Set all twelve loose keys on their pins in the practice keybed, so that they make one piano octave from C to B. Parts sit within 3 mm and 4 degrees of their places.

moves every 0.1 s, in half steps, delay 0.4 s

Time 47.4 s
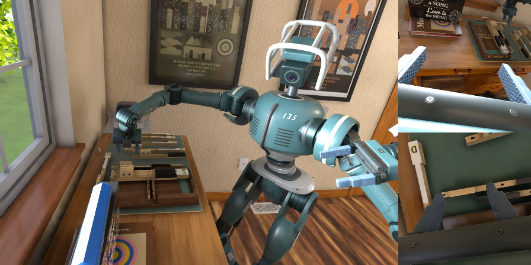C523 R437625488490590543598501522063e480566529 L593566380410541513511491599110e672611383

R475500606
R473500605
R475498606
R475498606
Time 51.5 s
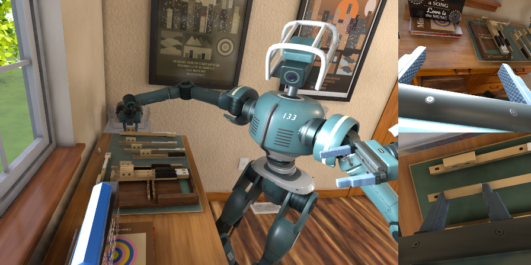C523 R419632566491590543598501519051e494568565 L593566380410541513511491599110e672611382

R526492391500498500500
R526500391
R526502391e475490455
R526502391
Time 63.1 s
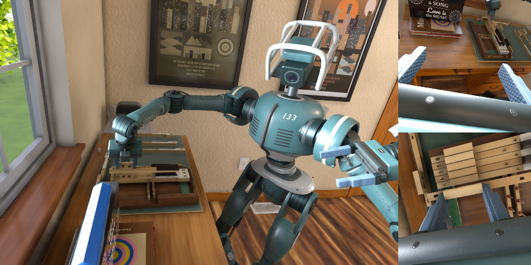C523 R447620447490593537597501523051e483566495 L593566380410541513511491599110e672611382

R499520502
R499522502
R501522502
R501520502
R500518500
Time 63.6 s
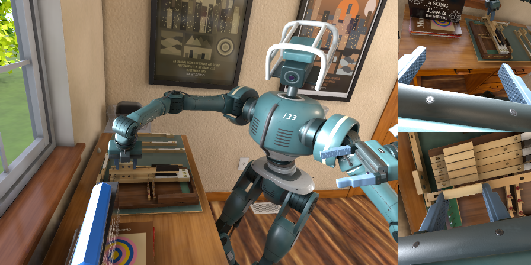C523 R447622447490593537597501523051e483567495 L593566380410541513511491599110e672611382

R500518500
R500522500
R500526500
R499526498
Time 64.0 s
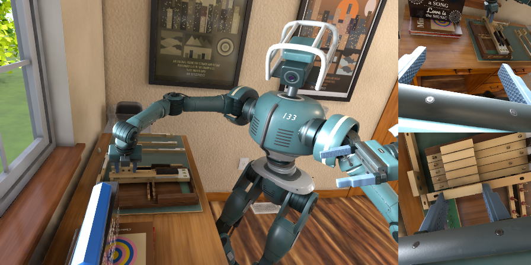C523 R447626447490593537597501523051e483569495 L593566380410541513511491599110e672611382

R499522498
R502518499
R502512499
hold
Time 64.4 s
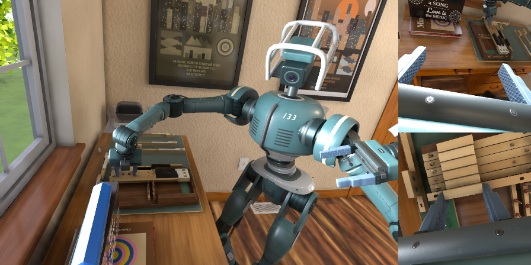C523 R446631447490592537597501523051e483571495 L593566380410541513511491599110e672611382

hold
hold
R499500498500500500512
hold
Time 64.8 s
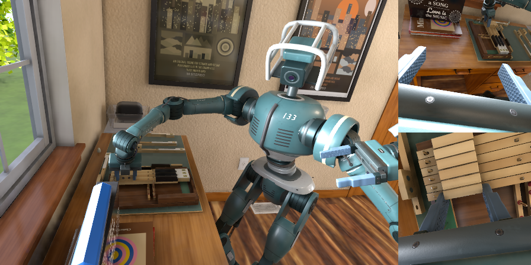C523 R446634447490592537597501523051e483573495 L593566380410541513511491599110e672611382

R500500500
hold
hold
hold
R500488500
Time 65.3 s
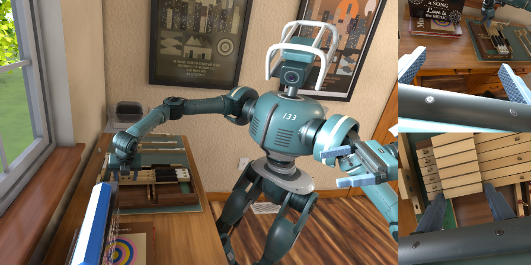C523 R446635447490592537597501523063e483573494 L593566380410541513511491599110e672611382

R501476502
R498460509
R498454521
R493462543
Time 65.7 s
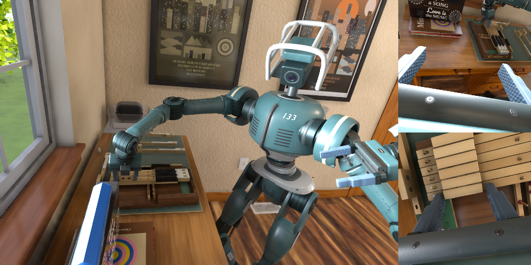C523 R446634447490592537597501523063e483573494 L593566380410541513511491599110e672611382

R491482565502500499500
R488494586
R488500601502502499500
R486500609
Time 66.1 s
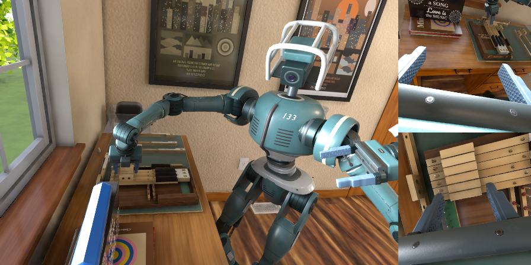C523 R446626450490593537597501523063e482569497 L593566380410541513511491599110e672611382

R486500609502502499500
R486500609504502499500
R486500609
R485500610502502499500e516494587
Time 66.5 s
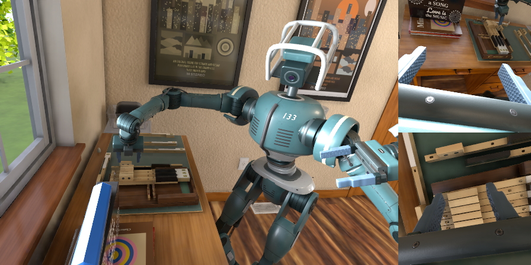C523 R444625468490592538597501522063e479568514 L593566380410541513511491599110e672611382

R486500609e523494583
R486500609502502499500e526496578
R486502608e528502573
R486508601502502499500e526504565
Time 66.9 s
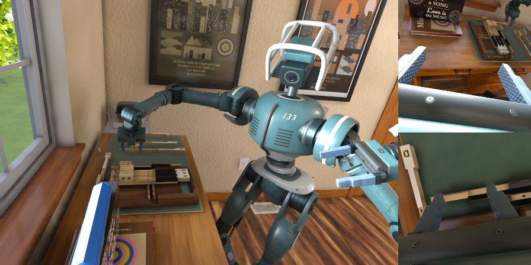C523 R441625491491592539598501521063e480567534 L593566380410541513511491599110e672611382

R488516592e525504555
R490528575
R493536556
R496532532502500499500
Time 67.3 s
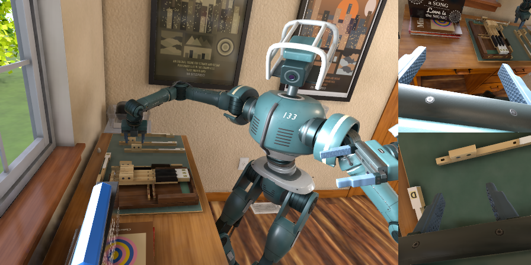C523 R438625514491591540598500520063e486567551 L593566380410541513511491599110e672611383

R499522513
R501510502
R500504500
hold
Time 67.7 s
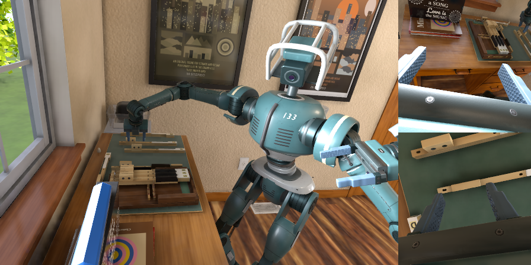C523 R436631528492591540598500520063e491568560 L593566380410541513511491599110e672611382

hold
R500506500498500501500
R500514500
R501526502498502501500
R501532502
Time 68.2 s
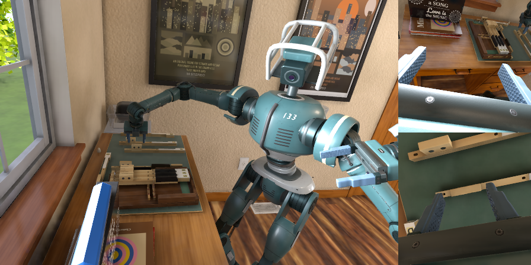C523 R436633529492591541598500520063e491568560 L593566380410541513511491599110e672611383

R500532500499500502500
R500526500
R500518500
R498510501
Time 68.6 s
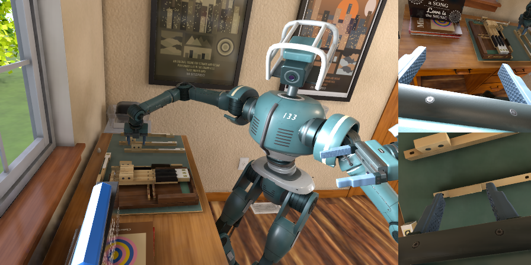C523 R436637529492591540598500519063e491569560 L593566380410541513511491599110e672611383

R500504500
R500502500
R500500500500500500477
hold
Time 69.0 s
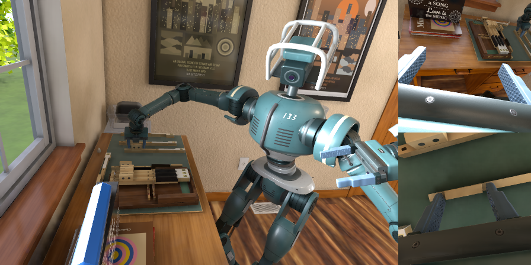C523 R436642529491591540598501519063e491570560 L593566380410541513511491599110e672611383

hold
hold
hold
hold
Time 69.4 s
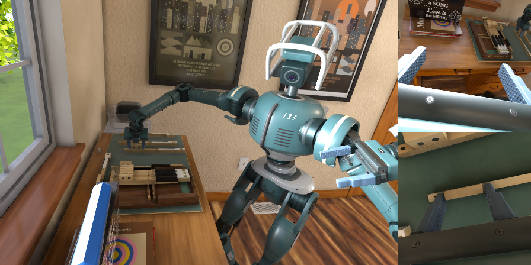C523 R436642529491591540598501519053e490570559 L593566380410541513511491599110e672611383

R500486500
R500470500
R501444496
R502424491
R503412472
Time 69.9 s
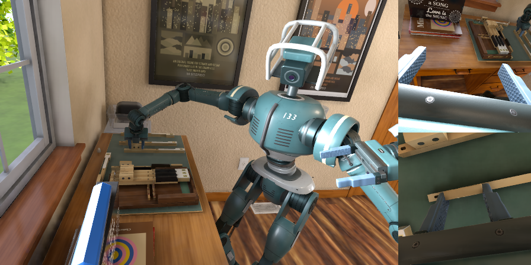C523 R436642529491591540598501519051e490570559 L593566380410541513511491599110e672611383

R506416453
R509436427e476480459 Le500502500
R512458408
R515480394502498499500
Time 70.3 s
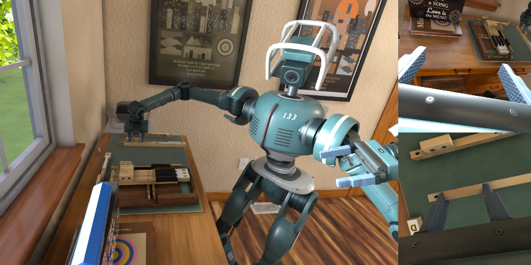C523 R436630528491591539598502519051e491568561 L593566380410541513511491599110e672611383

R515494390
R515502390499498498500
R517502388
R517500388498498501500
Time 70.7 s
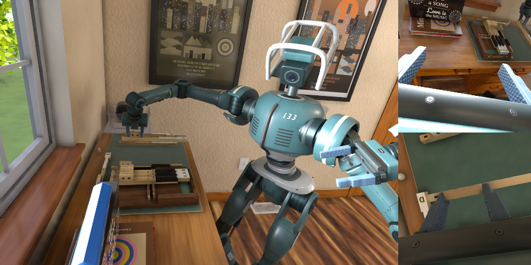C523 R438618512491591540598502519051e487565554 L593566380410541513511491599110e672611382

R515500388
R515500388
R515500388500498500500
R515500388
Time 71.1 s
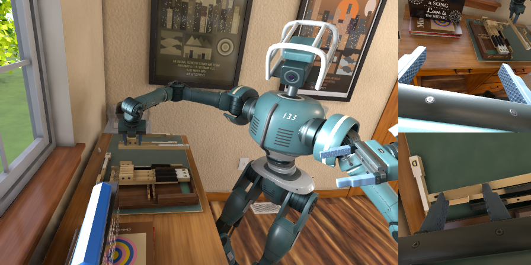C523 R441618489491591540598501520051e481565536 L593566380410541513511491599110e672611382

R515502390
R513506403498498501500
R511512420
R508512446
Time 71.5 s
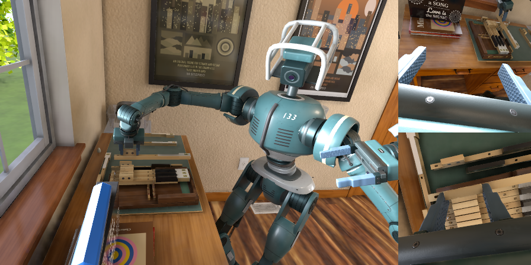C523 R445617466490591539598501521051e479565516 L593566380410541513511491599110e672611382

R505510465
R500506485
hold
hold
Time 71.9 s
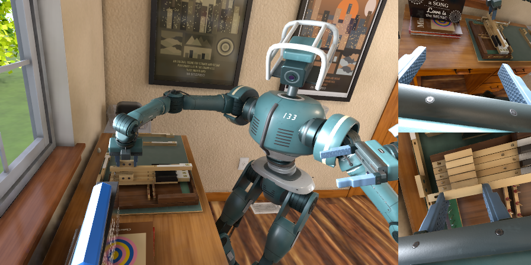C523 R447619447490592539597501522051e482566496 L593566380410541513511491599110e672611382

hold
R501506502
R499512502
R499518502
R499522502
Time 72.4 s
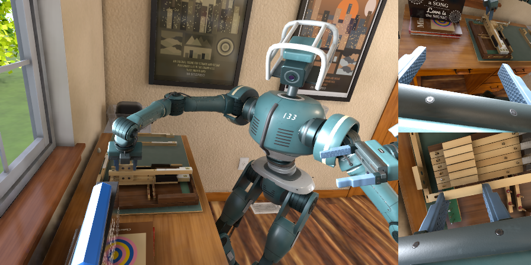C523 R447620444490592538597501522051e484567491 L593566380410541513511491599110e672611382

R501522502
R500520500
R500518500
R500518500
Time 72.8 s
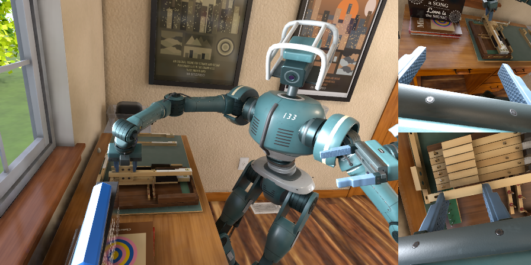C523 R447623444490592538597501522051e484568491 L593566380410541513511491599110e672611382

R500520500
R502524499500498500500
R502526499
R502524499
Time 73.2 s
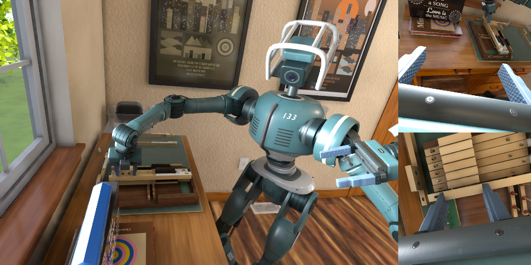C523 R447627444490592539597501522051e484570491 L593566380410541513511491599110e672611382

R499518498
R499512498
hold
hold
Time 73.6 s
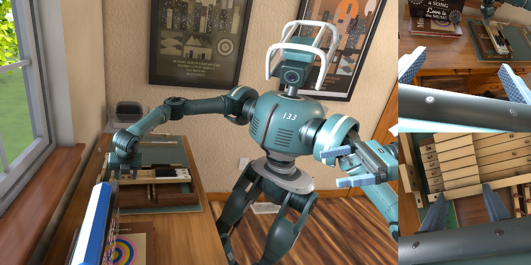C523 R447632444489592539597502523051e484573491 L593566380410541513511491599110e672611382

hold
R502502499500500500512
hold
hold
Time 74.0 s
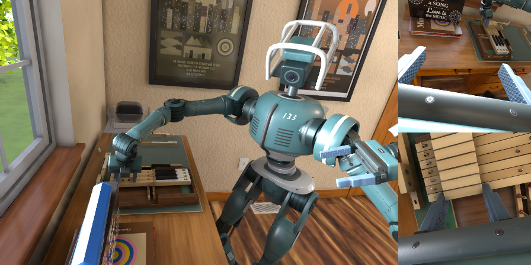C523 R447634444490592539597501523051e485574490 L593566380410541513511491599110e672611382

R498500501
hold
hold
hold
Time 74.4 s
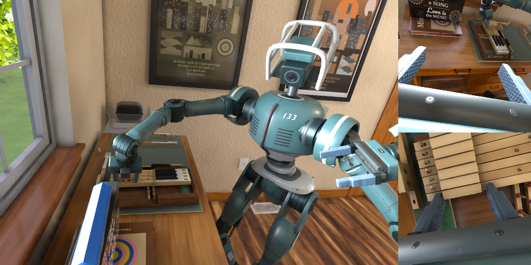C523 R448635444490591539597501523063e485574490 L593566380410541513511491599110e672611382

R500488500
R499476502
R498460509
R495454520e489466528
R490462540e485472544
R485480560
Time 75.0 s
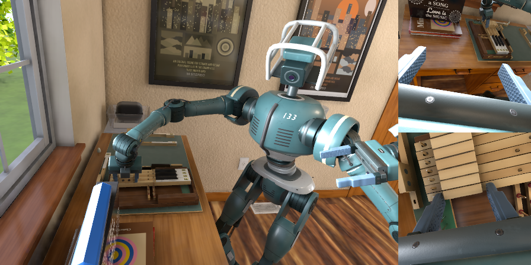C523 R447634444490591539597501523063e485574490 L593566380410541513511491599110e672611382

R480494580
R477500598502502499500
R475500604
R475500606
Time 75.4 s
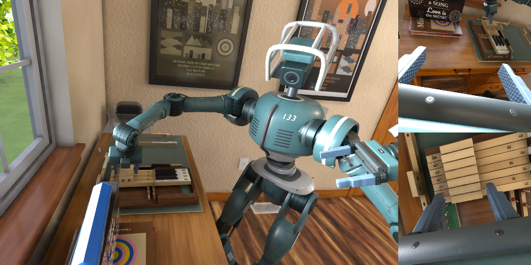C523 R446626448489591539597502523063e483568496 L593566380410541513511491599110e672611382

R475500606502500499500
R475500606
R475500606502502499500
R475500606502502499500
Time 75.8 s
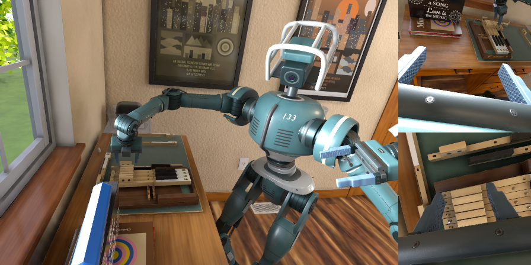C523 R442625467490591539598501522063e479567513 L593566380410541513511491599110e672611382

R475500606
R475500606502500499500
R475500606
R475500606502502499500
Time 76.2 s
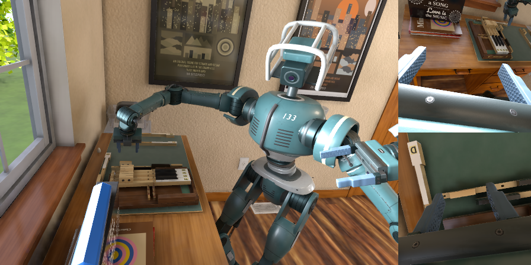C523 R437625489490591540598501522063e480567532 L593566380410541513511491599110e672611382

R475500604e523496554
R475500604e524496549
R475500606502500501500e526498549
R476500608e524502543
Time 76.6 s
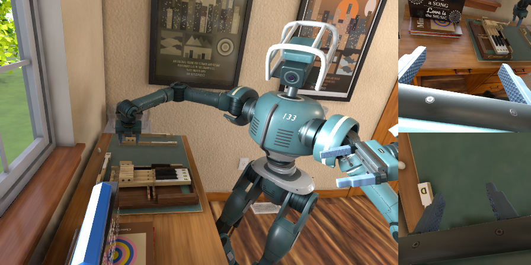C523 R432625511490591541598501521063e484567547 L593566380410541513511491599110e672611382

R475500606502502499500e522502535
R475500606502502499500e519502530
R475500604e517502524
R475500604502500501500e514500519
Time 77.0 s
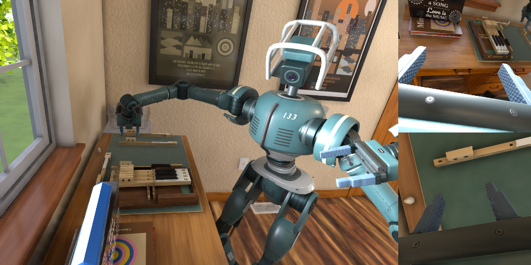C523 R426625534491590542598501521063e489567558 L593566380410541513511491599110e672611383

R477508599
R479516591502500499500
R483528573
R487536551502500501500
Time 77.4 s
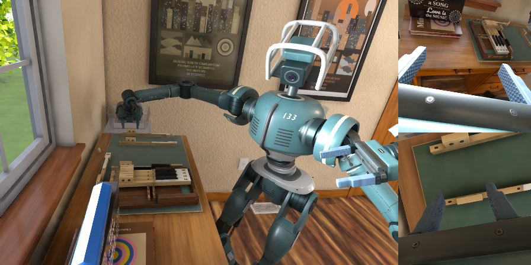C523 R421625556491590543598500520063e494567564 L593566380410541513511491599110e672611382

R493532529
R497520513
R499510502
hold
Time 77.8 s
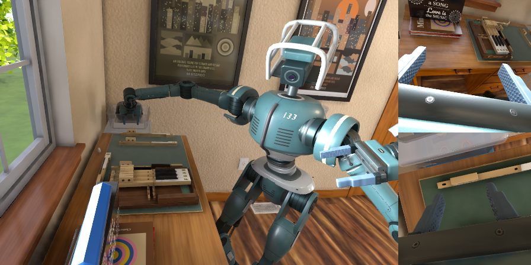C523 R417629574492590544598499520063e494568565 L593566380410541513511491599110e672611383

hold
hold
R500506500498500501500
R500514500
